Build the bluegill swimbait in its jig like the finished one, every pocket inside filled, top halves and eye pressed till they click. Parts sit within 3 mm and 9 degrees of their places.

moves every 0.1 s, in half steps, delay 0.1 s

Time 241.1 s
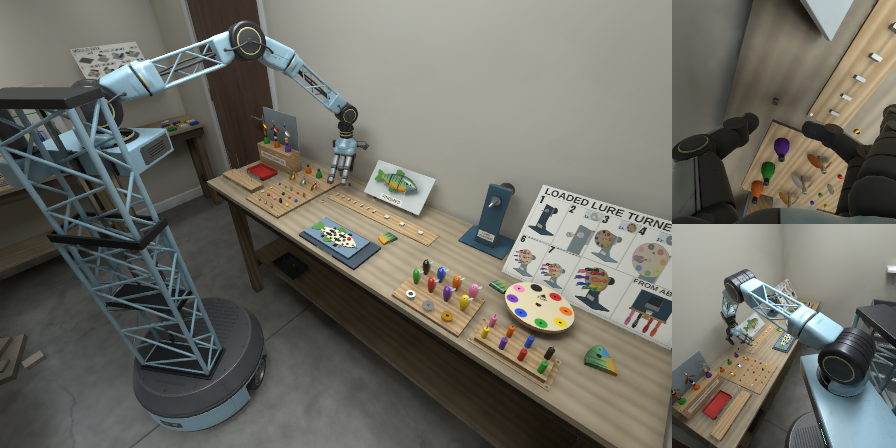C537 R511677589500600500462500407048t500458668i530625657m500530661r470624657e428536553

R506510503t500508493m500495500
R506512506t500506497m500495499
R506512506t500505500
R506512506t500505501m500497500
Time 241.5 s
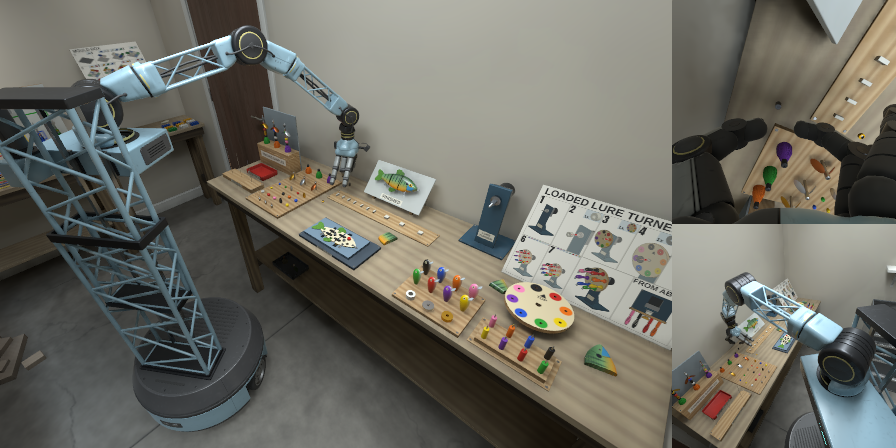C537 R512679590500600500462500407030t500468657i530625657m500522660r470624657e428540554

R506510506t500506501
R505510504t500506500
R505510504t500505500
R504510503t500501500
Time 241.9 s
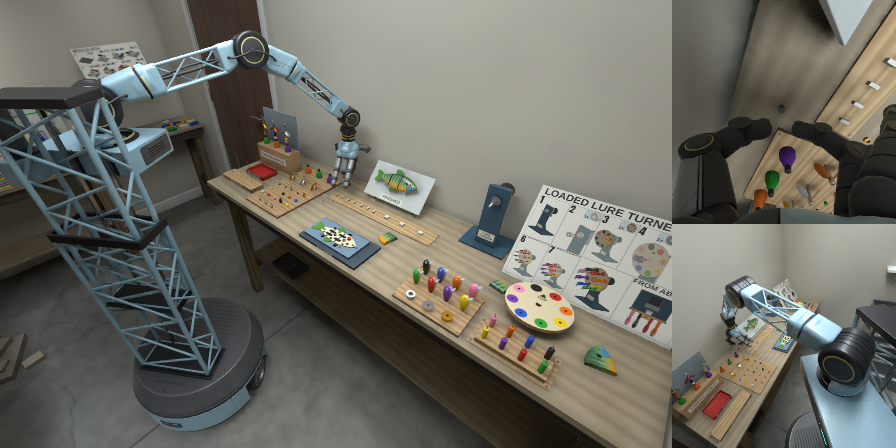C537 R513681591500600500462500407022t500474658i530625657m500520660r470624657e429543554

R504510503t500502498i500498502m500494497r500499501
R500510500t500501500i500500501m500500499r500500499
R500510500t500501499m500499499
R500510500t500502501m500503502r500502498
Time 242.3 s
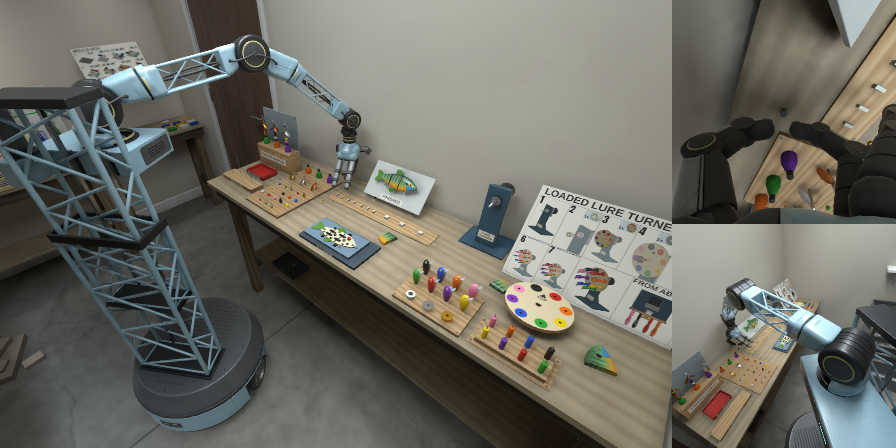C537 R514684591500600500462500407018t500476657i530625657m500517659r470622659e429545554

R500508500m500502501r500503497
R500504500i500501499r500503497
Rr500505496
hold
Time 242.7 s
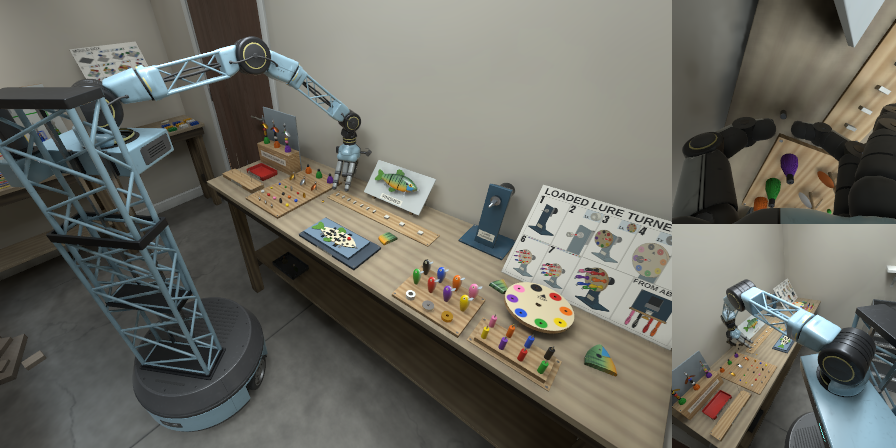C537 R514685591500600500462500407018t500478658i530623658m500519660r470620661e429546554

Ri500502498r500505496
hold
R498510501
R498530501e505524497
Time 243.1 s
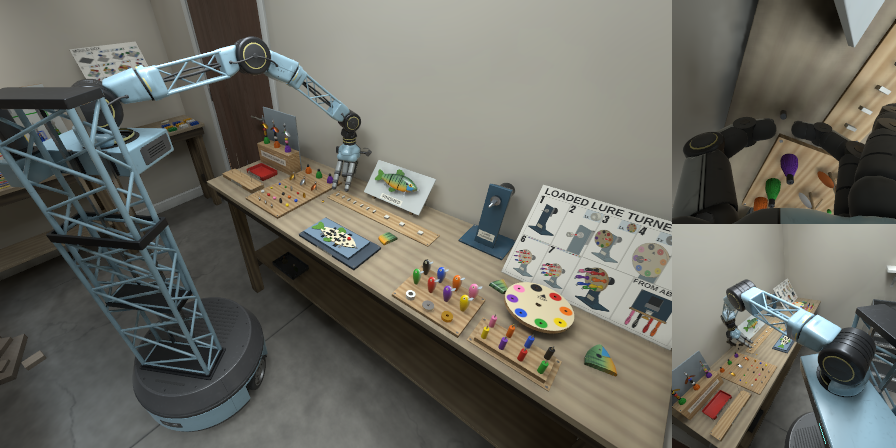C537 R514685591500600500462500407018t500478658i530623659m500520660r470625657e429546554

R497540499e509532495
R500534500
R500516500
R499506498
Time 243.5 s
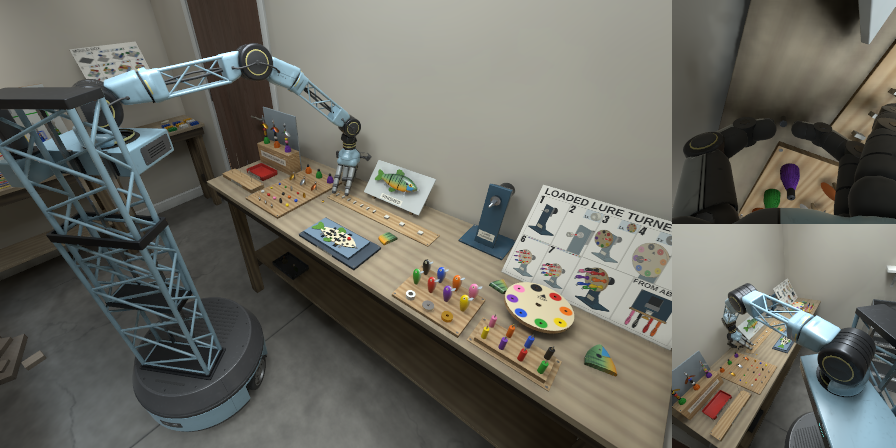C537 R514692591500600500462500407018t500478658i530623659m500520660r470625657e431552554

hold
hold
Rt500504500i500502498m500497500
Rt500505500m500495500
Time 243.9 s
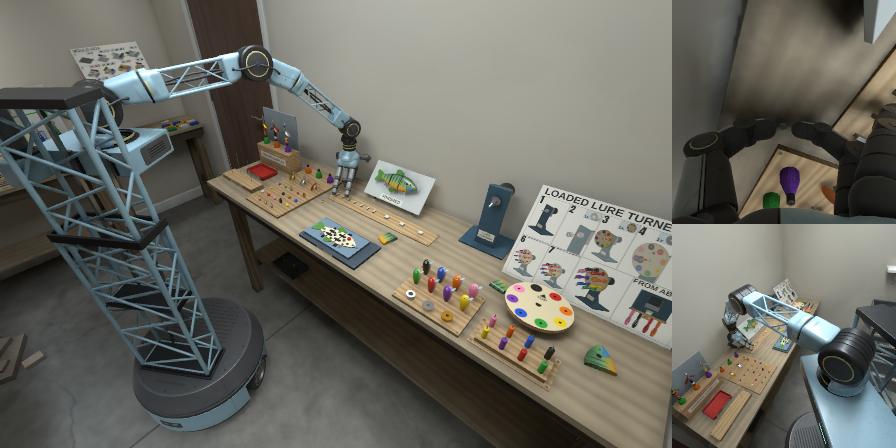C537 R514692591500600500462500407018t500478658i530623659m500519660r470625657e431552554

Rt500505500
R500500500t500504500m500495500
Rt500504500m500495500
Rt500504500m500495500
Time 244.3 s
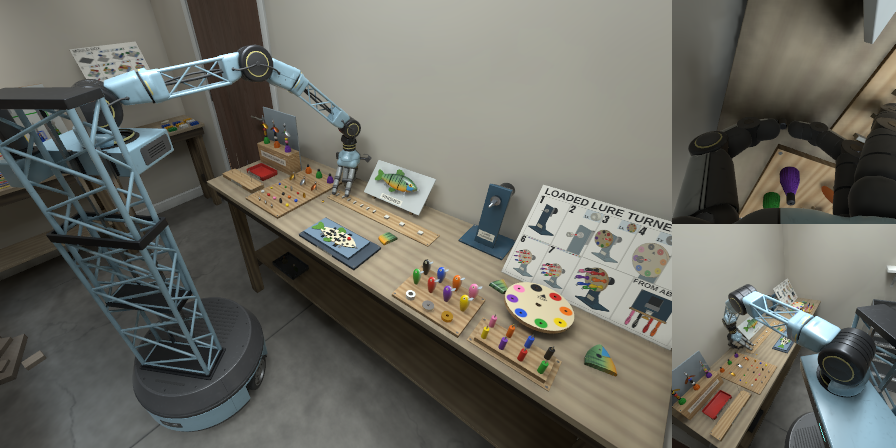C537 R514692591500600500462500407007t500484658i530622659m500514660r470625657e431552554

Rt500504499m500495500
Rt500500499m500499499r500499500
Ri500501499m500498498r500497503
Ri500499501r500494505
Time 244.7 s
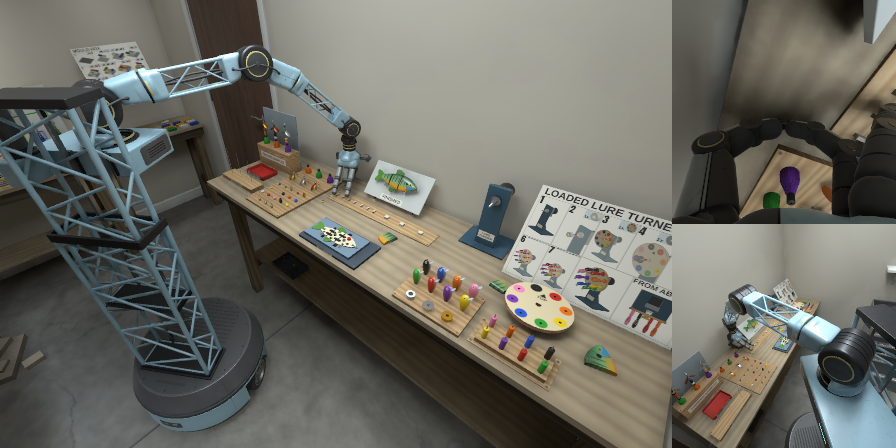C537 R514692591500600500462500407003t500485659i530622659m500512661r470624657e431552554

Rt500502499i500499501m500497499r500494505
Ri500499501
Rr500496503
hold
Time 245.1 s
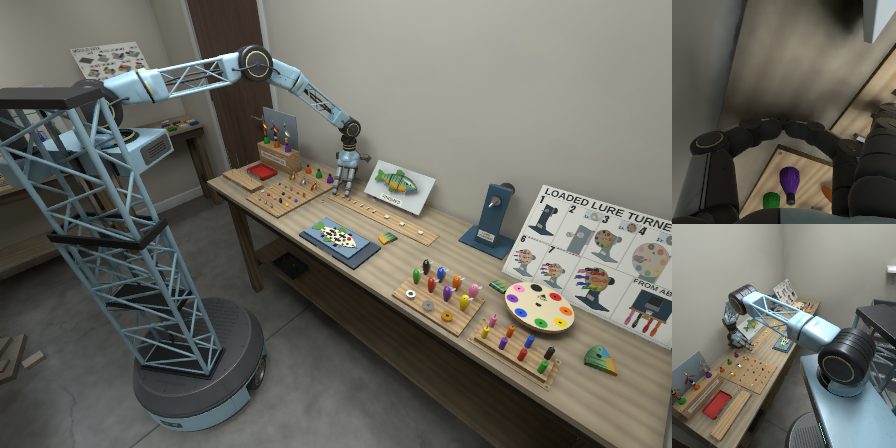C537 R514692591500600500462500407003t500485658i530620661m500511660r470620661e431552554

hold
R499484489
R499470473500502500500r500496503
R499462444500504500500
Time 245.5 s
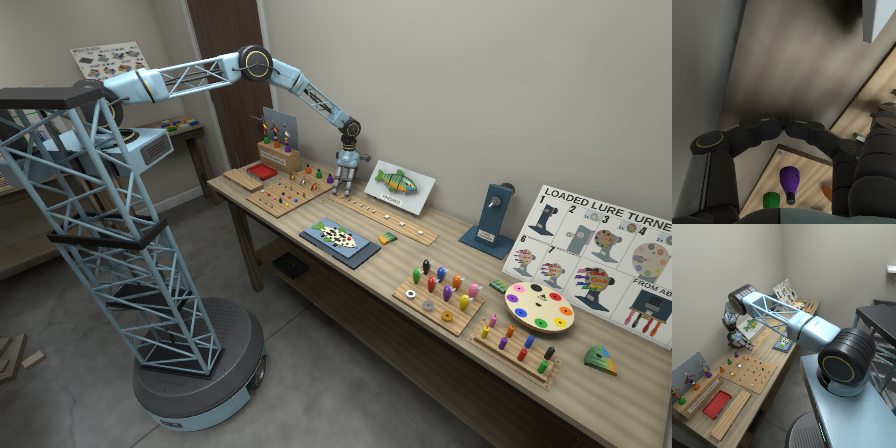C537 R514690590500600500462500407003t500485658i530620661m500511660r470617663e430548553

R494470414500508500500
R495476391500512500500
R492478379500514500500
R493480371500516500500e514442435
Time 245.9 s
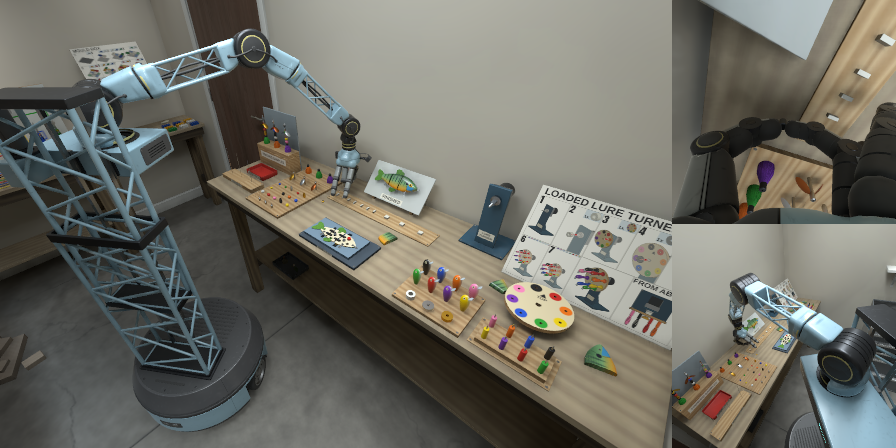C537 R513685572500600500456500410003t500485658i530620661m500511660r470615664e432535544

R492482370500516500500e515448432
R492484370499518503500e514456430
R493486371499518503500
R493488371498518501500
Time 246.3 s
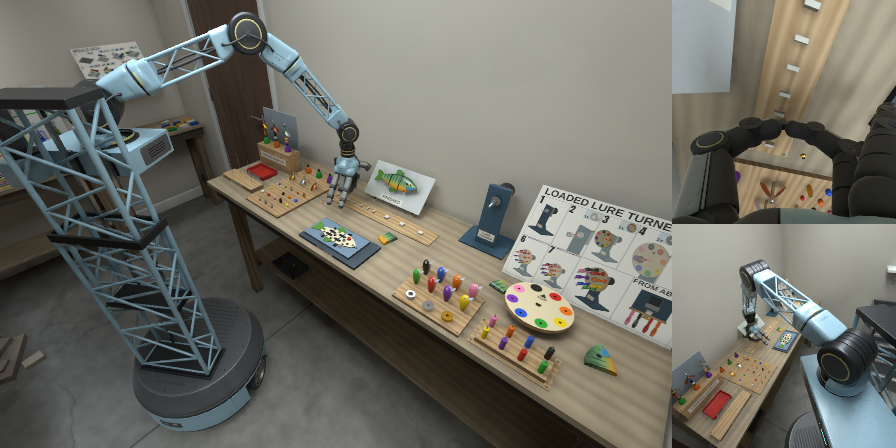C537 R511681546500600500446501416003t500485658i530620661m500511660r470615664e435526530

R492490370498518501500
R493490371500520500500
R494492369500520500500e511480425
R494492369498518501500e509482422
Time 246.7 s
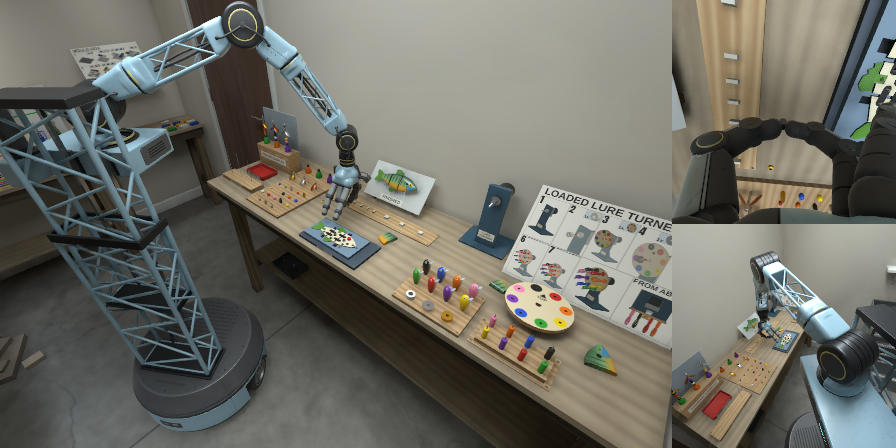C537 R510679520501600501435501424003t500485658i530620661m500511660r470615664e437520516

R492494370498518501500e509488422
R493498371500516500500e509492424
R493500371500516500500e508498427
R494504378500514500500e507502430
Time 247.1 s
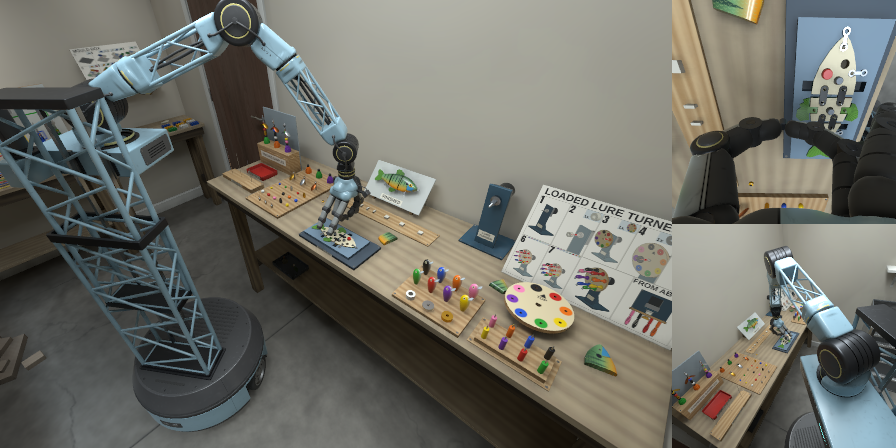C537 R509679493500600500426500432003t500485658i530620661m500511660r470615664e438518501

R495508391498512501500e505508435
R496514418500508500500e506512449
R496520443500504500500e506516465
R498516471
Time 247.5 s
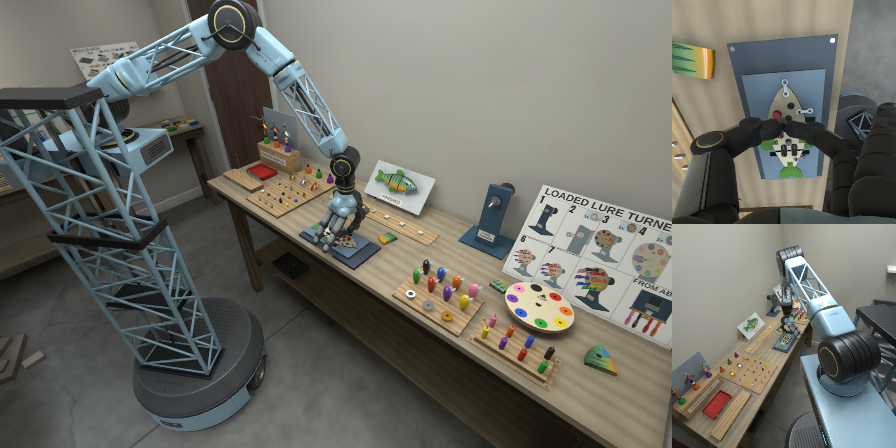C537 R508681473500600501421500438003t500485658i530620661m500511660r470615664e440520489

hold
hold
R498498501
hold
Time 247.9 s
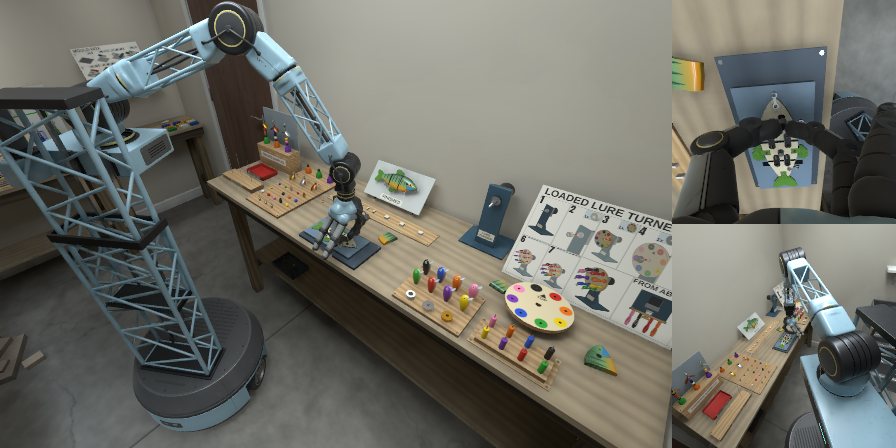C537 R508682471500600500421500438003t500485658i530620661m500511660r470615664e440521489

R500502500500502500500t500501499m500497498
R501506502r500501499
R502508504r500502499
R502510504i500501499m500498499r500502498
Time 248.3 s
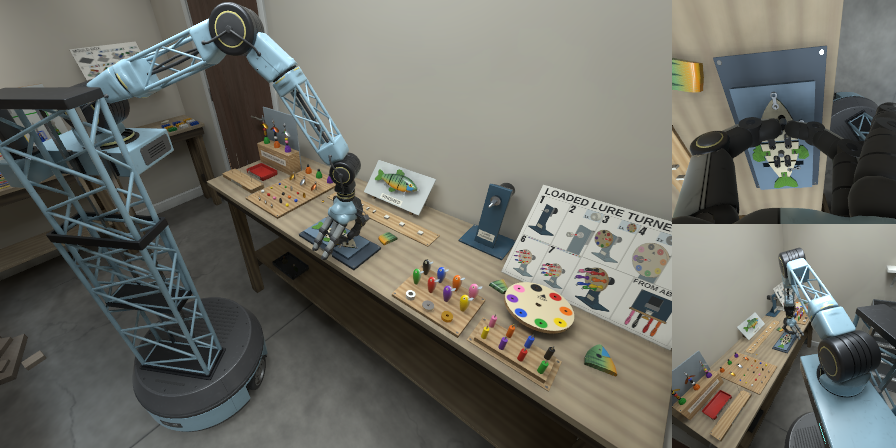C537 R508683471500600500421500439003t500484658i530620661m500511660r470616664e440522489

R500508504r500502499
R497508504r500502499
R497506504
R496508502r500502498
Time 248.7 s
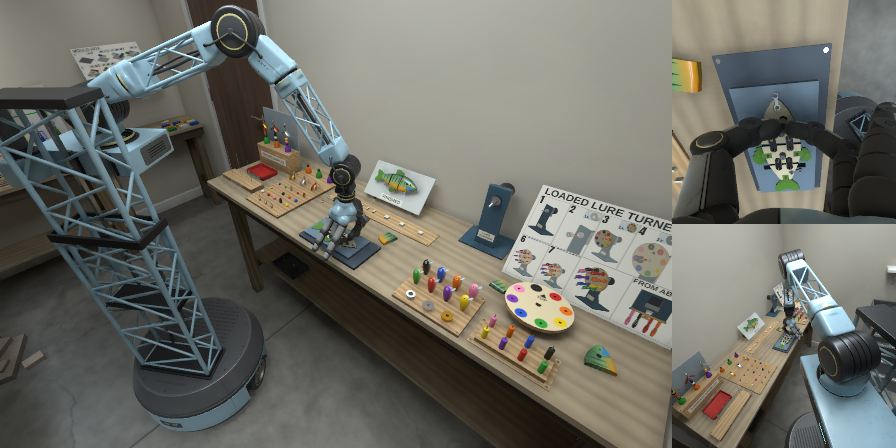C537 R508685472500600500421500439003t500484658i530619662m500511660r470619662e441523489

R497508504i500503497
R498512501
R498512501
Rr500504496
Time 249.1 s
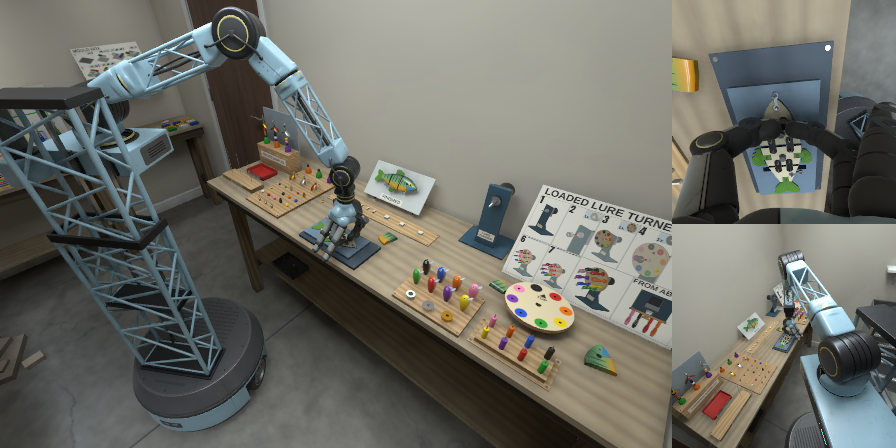C537 R508686472500600500421500439004t500484658i530617663m500512659r470617663e441524489

hold
hold
hold
hold
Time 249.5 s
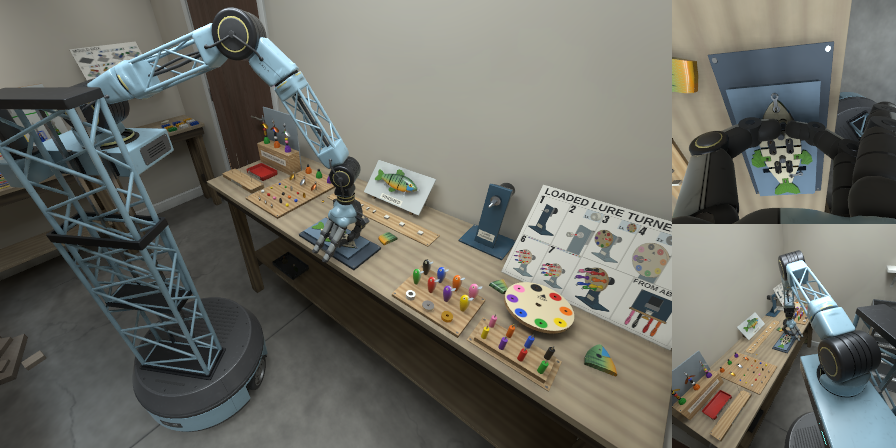C537 R508686472500600500421500439004t500484657i530617664m500512659r470616664e441524489

hold
hold
R496498502
R498490501
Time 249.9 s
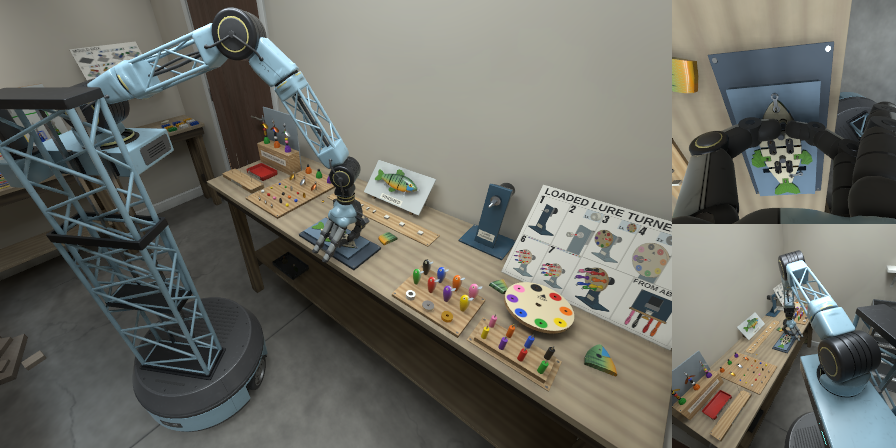C537 R507686472500600500421500439004t500484658i530617664m500512660r470616664e441524489

R500488500
R502490499
R502494499
hold
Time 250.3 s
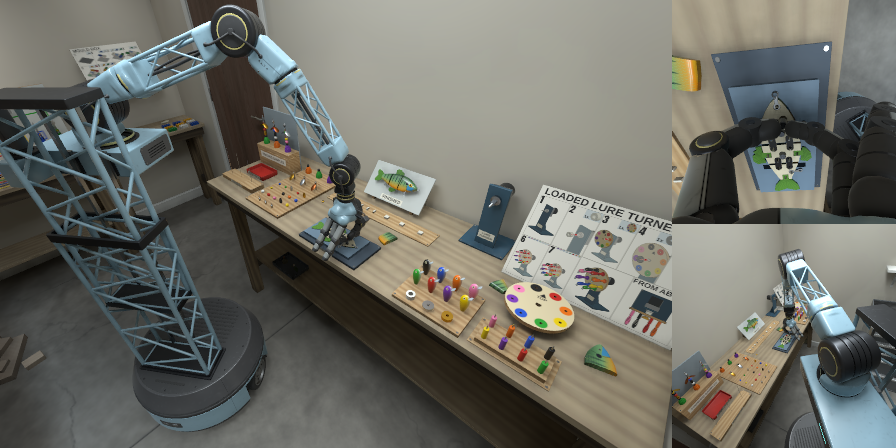C537 R508684472500600500421500439004t500484658i530617664m500511660r470616664e441523490

R498502501
R496506502
R496506505
R497506504
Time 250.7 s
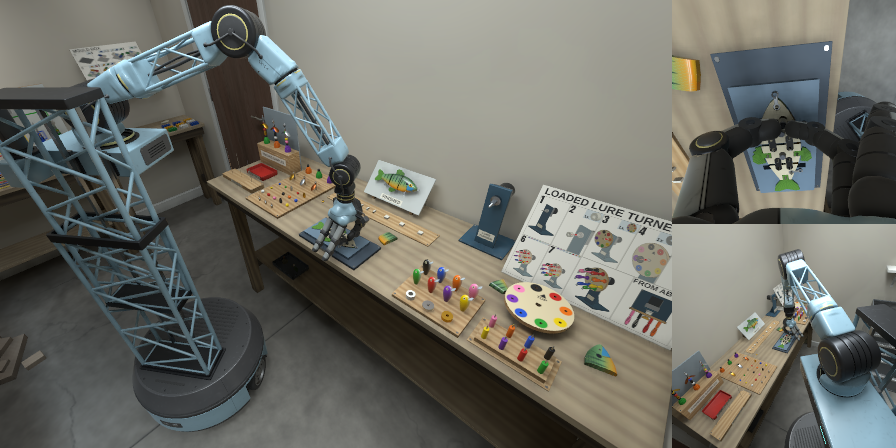C537 R507685472500600500421500439004t500484658i530617664m500511660r470616664e441523490

R499508503
R498512501
R498510501
hold
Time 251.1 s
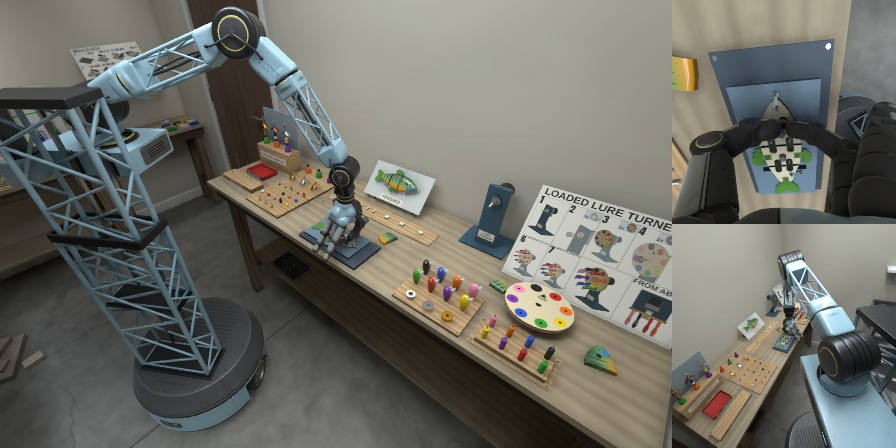C537 R507686472500600500421500439004t500484658i530617664m500512659r470616664e441524490

hold
R499498503
R498492501
R502490499497500499500
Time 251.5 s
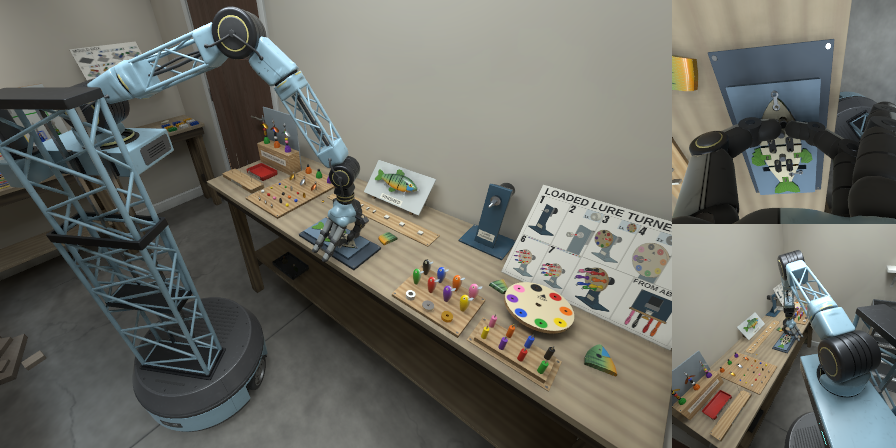C537 R507686472500600500421500439004t500484658i530617664m500511660r470616664e441524490

R503490496
R504494498
hold
R498502501
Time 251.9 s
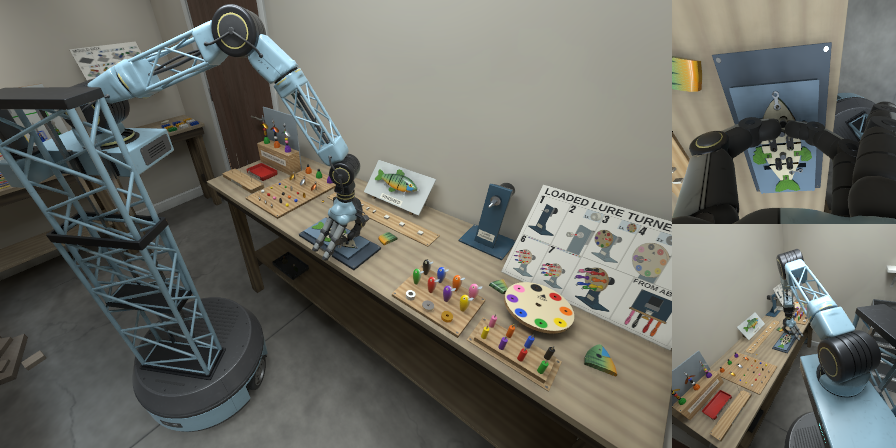C537 R508685472500600499421500439004t500484658i530617664m500511660r470616664e441523491

R497504504
R496506505
R497508504
R496510502
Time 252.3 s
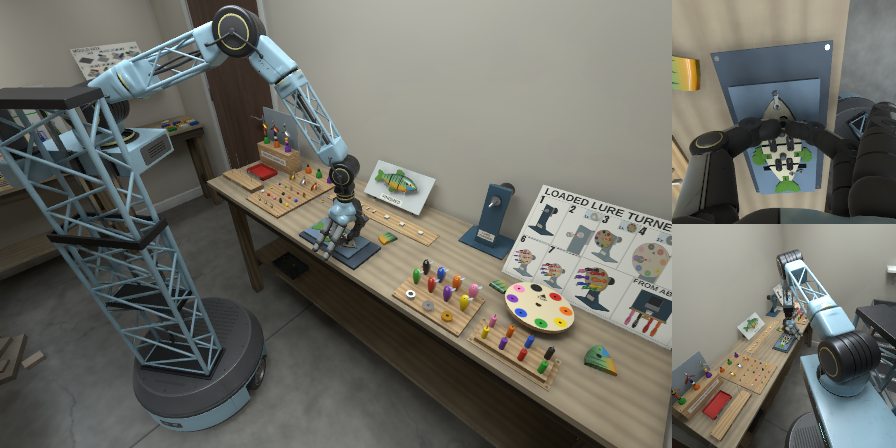C537 R507686472500600499421500439004t500484658i530617664m500511660r470616664e441524491

R498510501
hold
hold
hold
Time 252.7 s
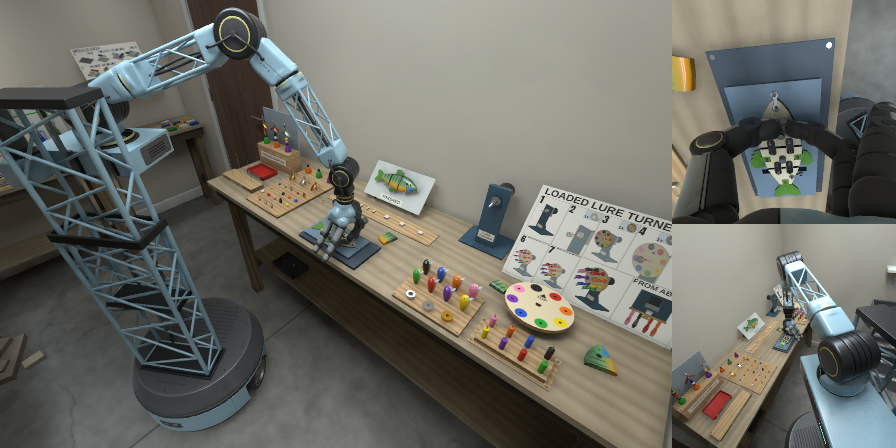C537 R507687472500600499421500439004t500484658i530617664m500511660r470616664e441525491

hold
Rt500501500i500503498m500499500r500503498
Rt500500499i500501500m500499500r500501500
Rt500499500m500501500
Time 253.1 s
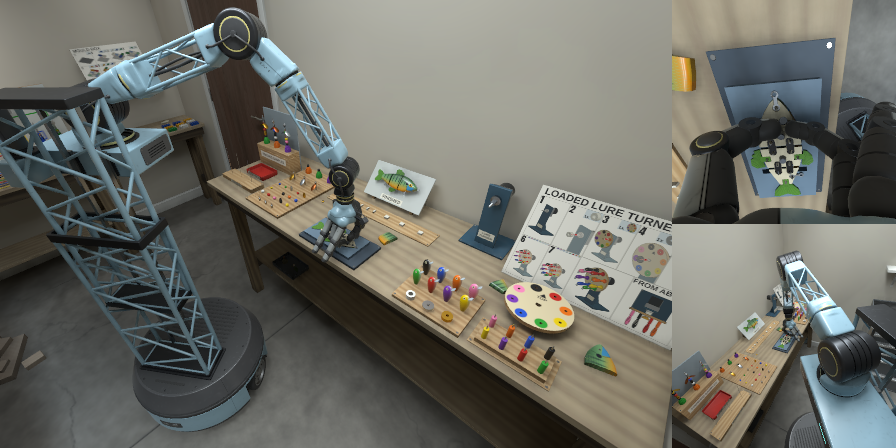C537 R507687473500600499421500439004t500485658i530618663m500512660r470618663e441525491

Ri500499501
Rt500498500m500502500
Rt500495500i500504497m500506500r500504496
Rt500492500i500506495m500509500r500507494
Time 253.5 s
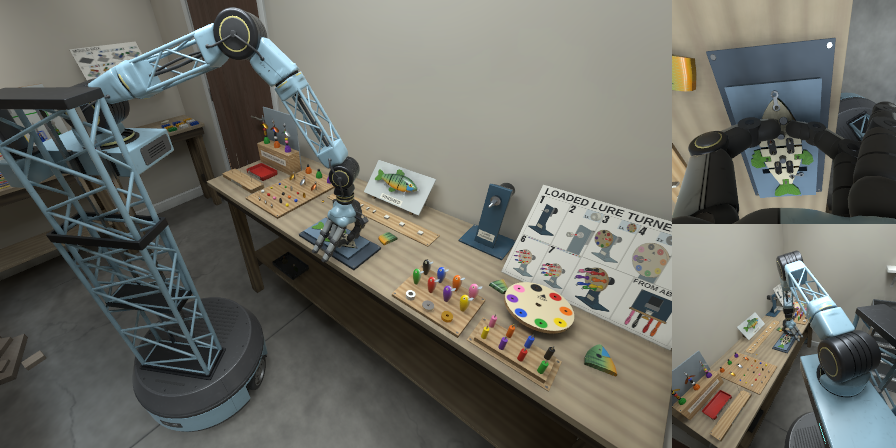C537 R507687473500600499421500439008t500482658i530618663m500514660r470616664e441525491

Rt500489501i500506495m500511500r500505496
Rt500488502i500505496m500511500r500505496
Rt500492501i500503497m500508500r500505496
Rt500496500r500504496
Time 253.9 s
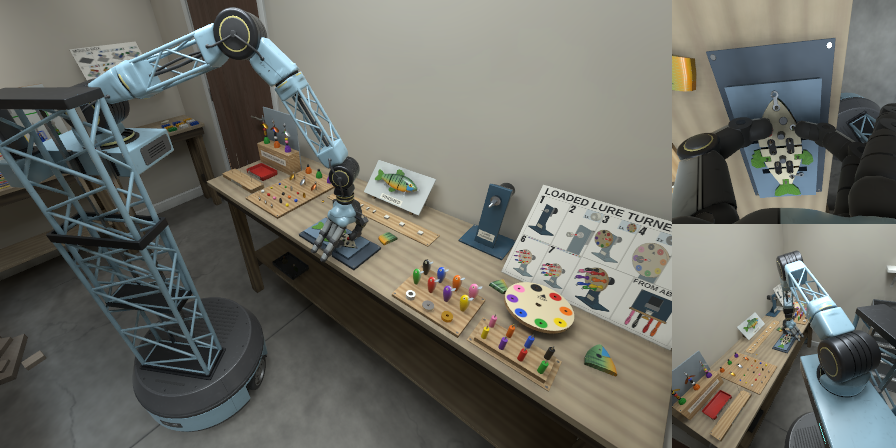C537 R507687473500600499421500439032t500471659i530623658m500526660r470621660e441525491

Rt500498499
Rt500499499r500504496
Rr500503497
R500498500
hold
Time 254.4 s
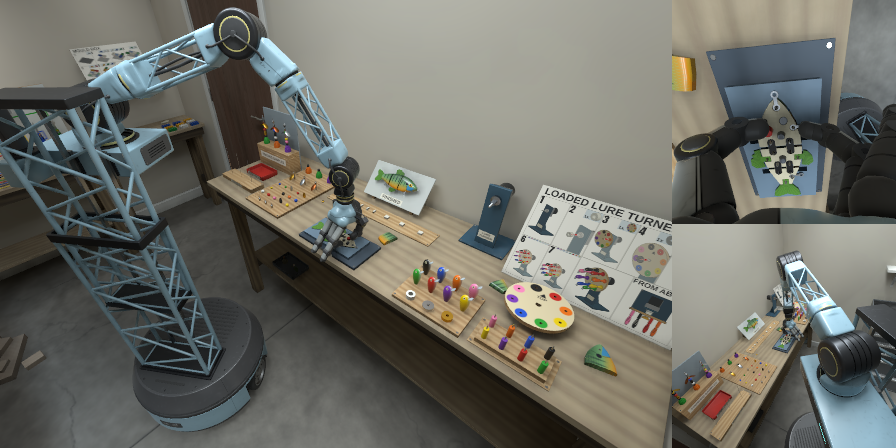C537 R507687473500600499421500439036t500469658i530624657m500528660r470620661e441525491

R500492500498490501500r500503497
R498486501500470500500
R499482503500448500500r500503497e492480470
R500486500500430500500r500506495
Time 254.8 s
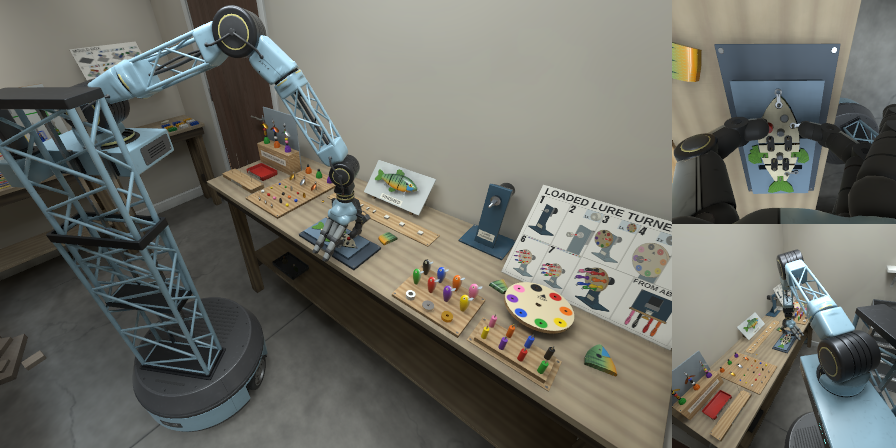C537 R507685473501600499434499425036t500469658i530624657m500528660r470618663e440522489

R500490500500418500500
R499494503503412501500r500505496
R498494501503412501500r500503497
R499494498501414502500
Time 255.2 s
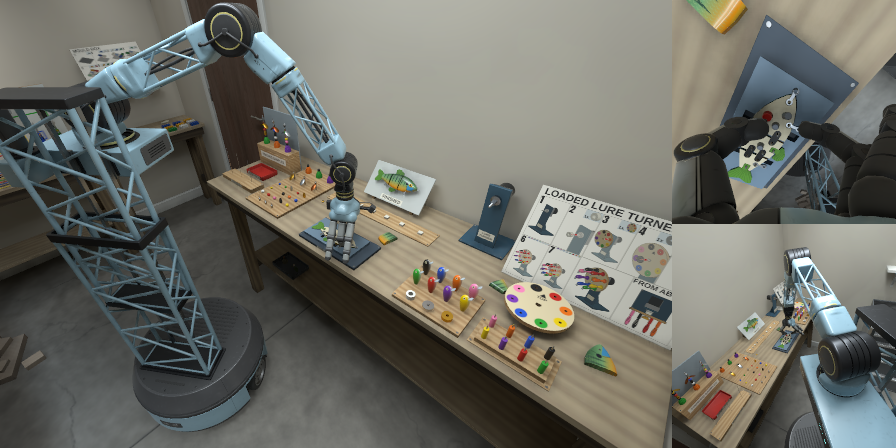C537 R507683473501600499488500401036t500469658i530624657m500528660r470623658e439521480

R501494502500414500500e494498451
R499496503500414500500
R498494501503414501500
R498494501501414502500
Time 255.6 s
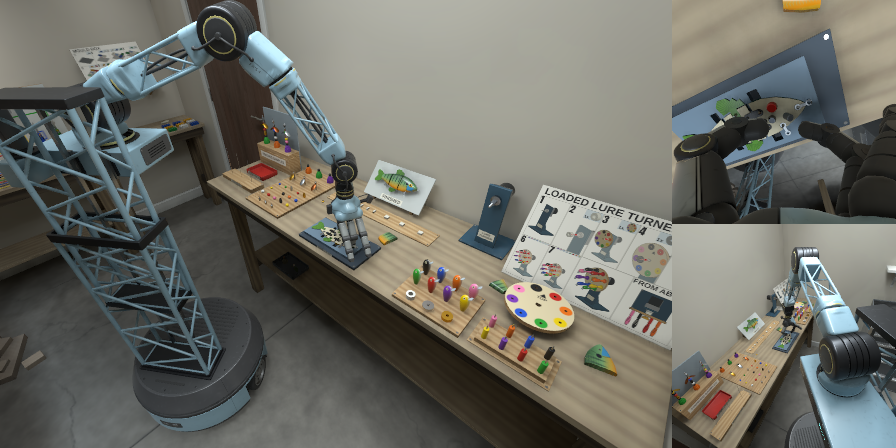C537 R507682473500600500547499412036t500469658i530624657m500528660r470625657e438520471

R500494500500432500500
R500498500500464500500
hold
R500500500
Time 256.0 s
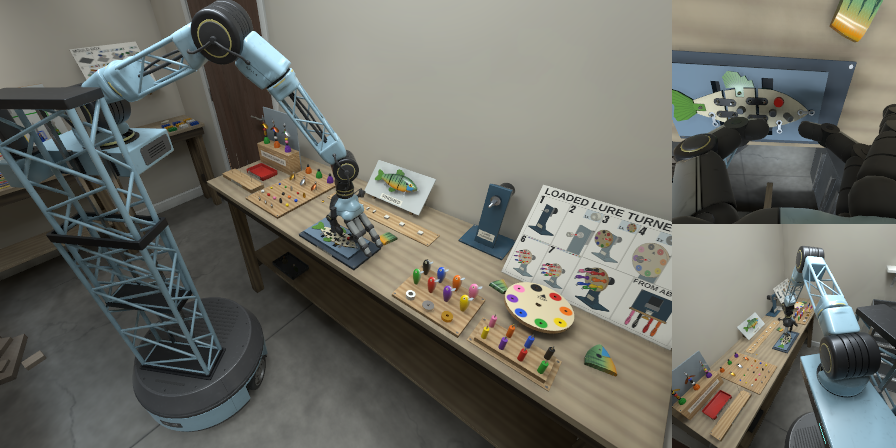C537 R507682473500600500572500431036t500469658i530624657m500528660r470625657e437520467

hold
hold
R497506499
R497514499
R498520501
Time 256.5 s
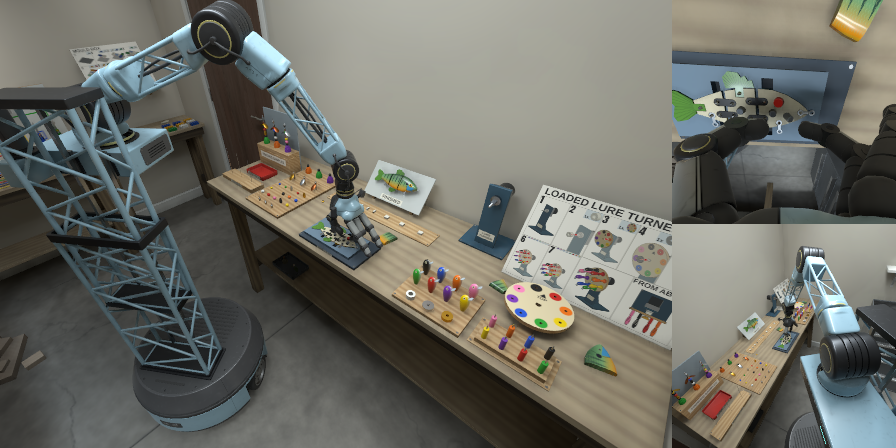C537 R507682473500600500572500430036t500469658i530624657m500528660r470625657e437521467

R500518500
R496516502
R494512506
R491506509
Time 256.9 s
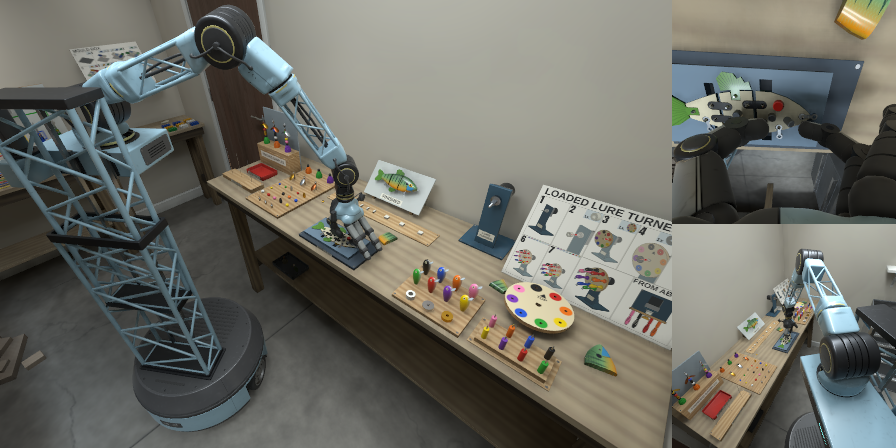C537 R507686473500600500572500430036t500469658i530624657m500528660r470625657e438524468

R490498510
R492490507
R496484502
R500482500
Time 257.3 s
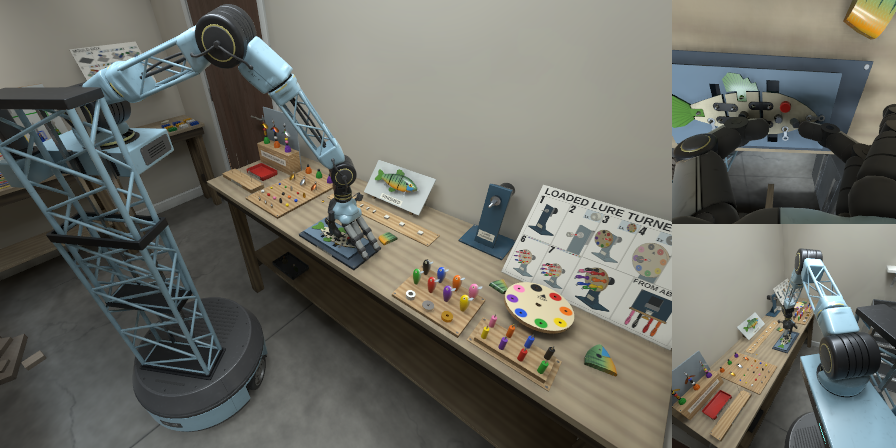C537 R505686475500600500572500430036t500469658i530624657m500528660r470625657e438522469

R500480500
R499480503
R496482502
R498488501e495492491
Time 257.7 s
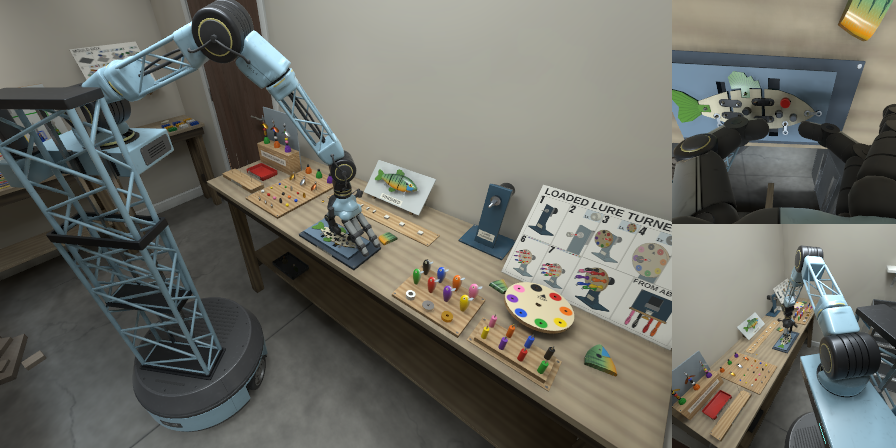C537 R505682475500600500572500430036t500469658i530624657m500528660r470625657e437519469

R500494500
hold
hold
hold
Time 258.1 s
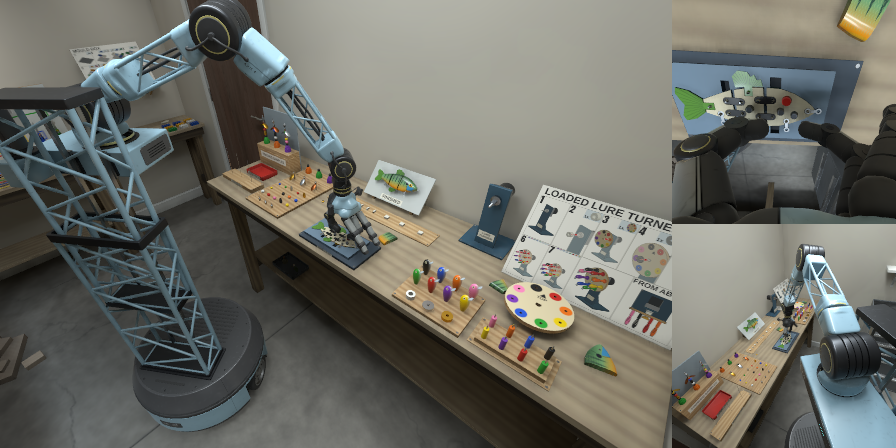C537 R505681475500600500572500430036t500469658i530624657m500528660r470625657e436518468

R513482502500502500500t500497501m500503500
R528468505500504500500t500496501m500505500
R560470513500510500500t500496500
R581490519500514500500
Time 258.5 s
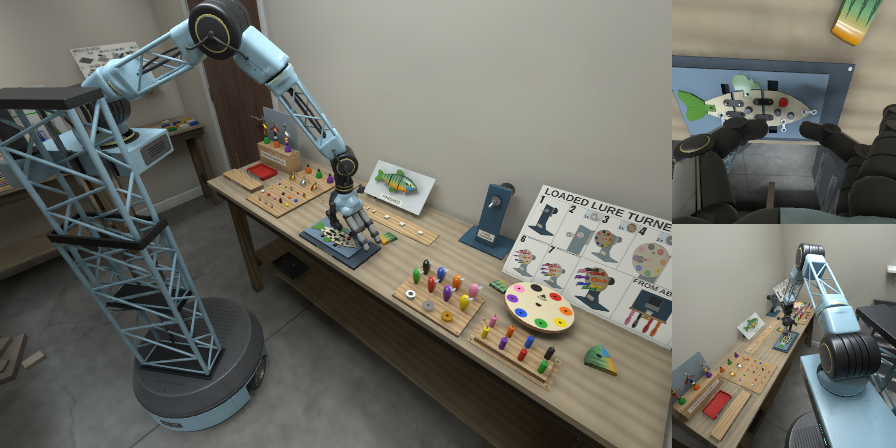C537 R509677476500600500570500429041t500467658i530624657m500532660r470625657e437518469

R604506523500518500500
R609516524500522500500
R608520522500522500500e532604526
R602524524499520498500
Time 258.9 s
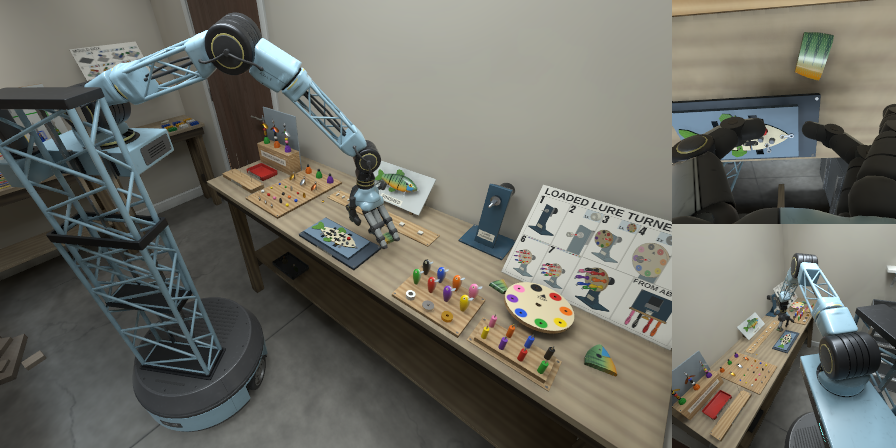C537 R529678480499600500560501420045t500465658i530624657m500533660r470625657e443535475

R590526519499516498500
R576524517499512498500
R546514509
R518506504
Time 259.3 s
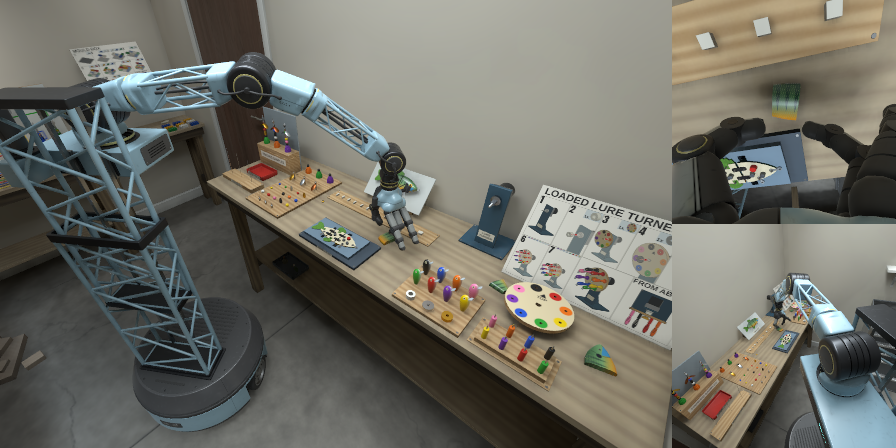C537 R546682484499600500551501414045t500465658i530624657m500533660r470625657e447556480

hold
R497498499501500497500
hold
hold
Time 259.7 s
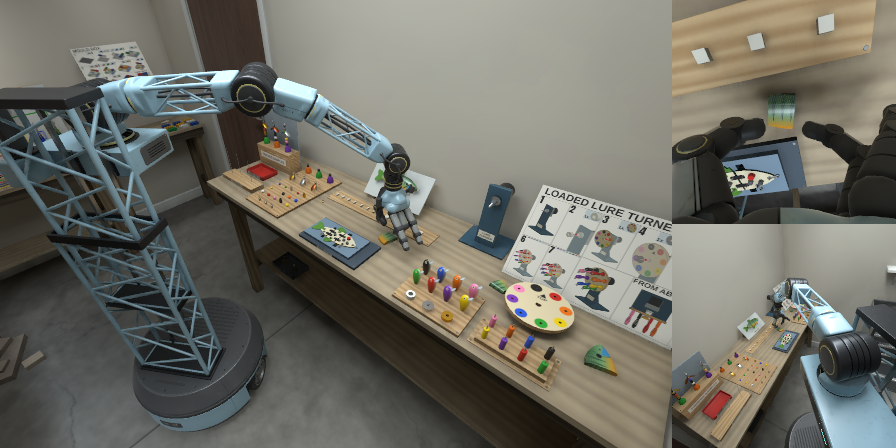C537 R547683484500600500551500414045t500465658i530624657m500533660r470625657e447556480

R496514502
R495530503
R495540503
R496536500
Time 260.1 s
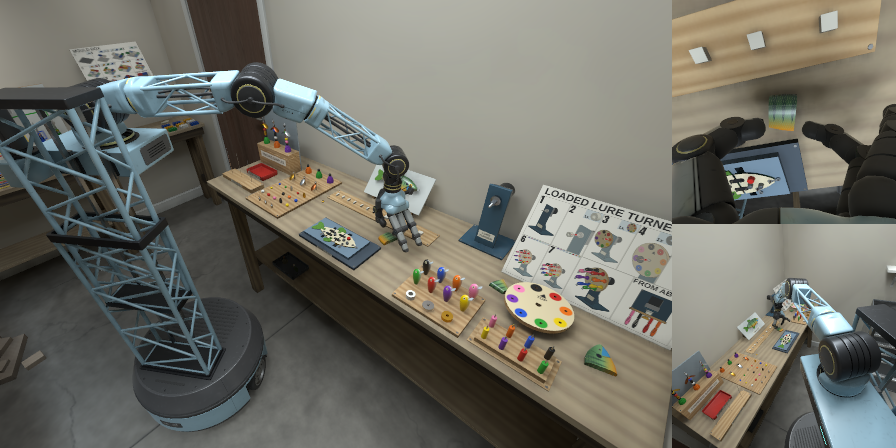C537 R547686484500600500551500414045t500465658i530624657m500533660r470625657e447559481

R496530500
R500520500
R500510500
hold
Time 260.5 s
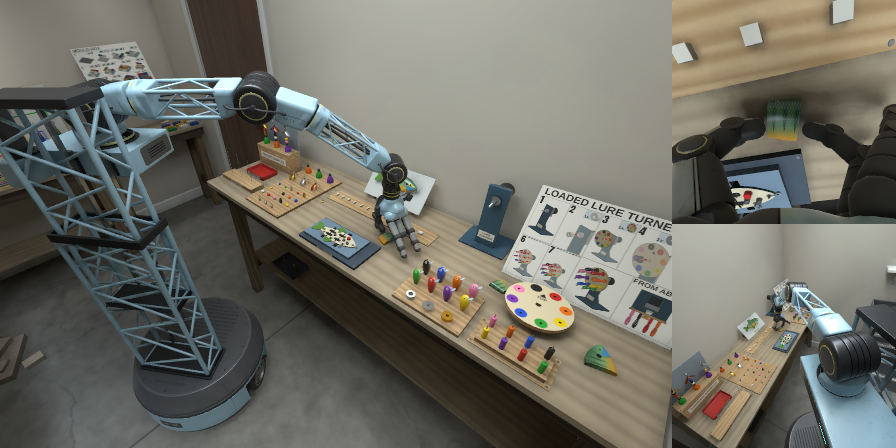C537 R547692484500600500551500414045t500465658i530624657m500533660r470625657e447563481

hold
R500500500
hold
hold
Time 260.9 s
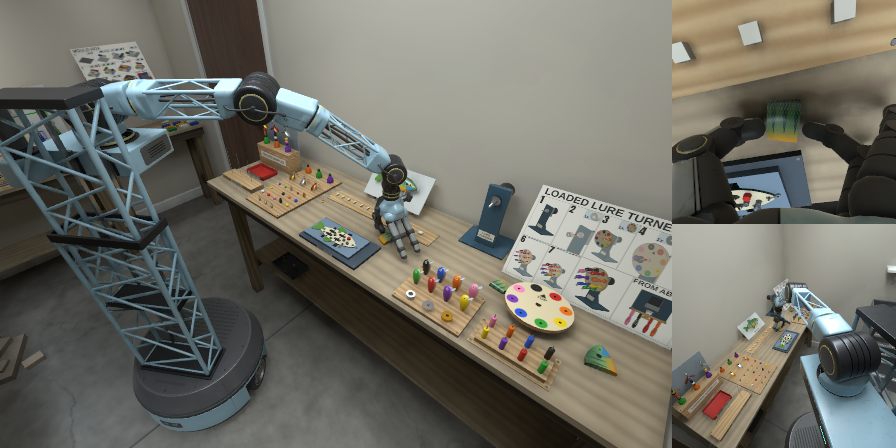C537 R546692484500600500551500414045t500465658i530624657m500533660r470625657e447563481

hold
Rm500498500
Rt500503500m500495500
Rm500495500
Rt500503500m500495500
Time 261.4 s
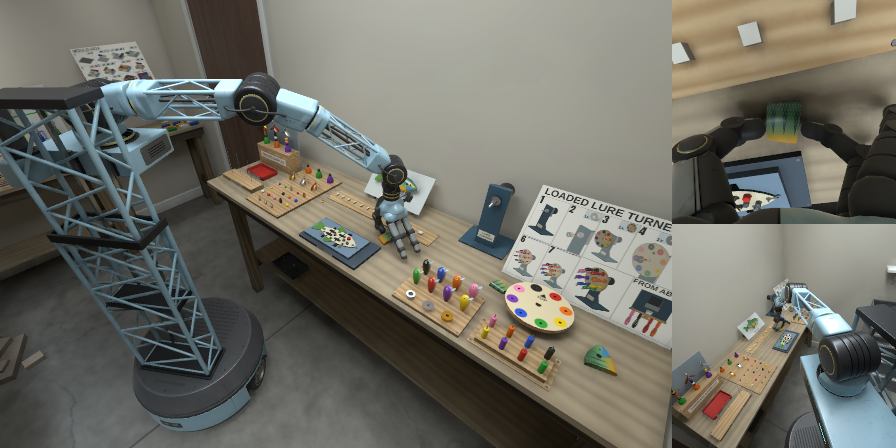C537 R546692484500600500551500414039t500467658i530624657m500529660r470625657e447563481

Rt500506500m500495500
Rm500495500
Rt500499500m500499499
Rt500500499i500497503m500496498r500497503
Ri500493506r500493506
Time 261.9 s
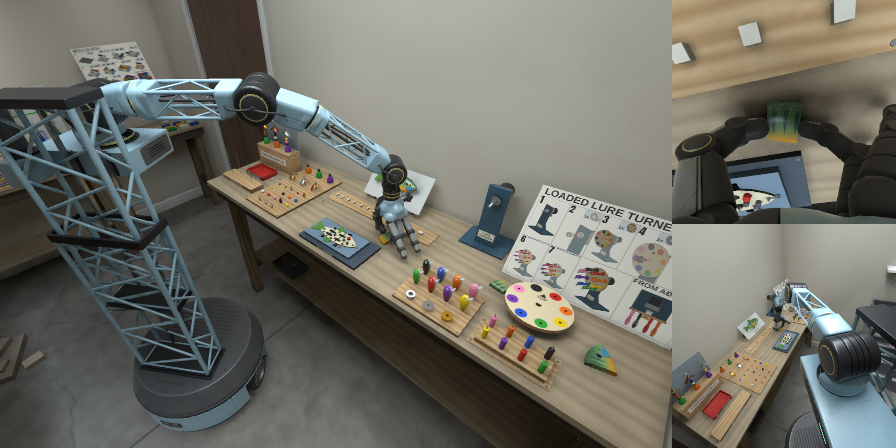C537 R546692484500600500551500414035t500469658i530624657m500527661r470625657e447563481

Rt500502499i500493506m500496499r500493506
Rr500495504
Ri500495503r500495504
Ri500496503r500495503
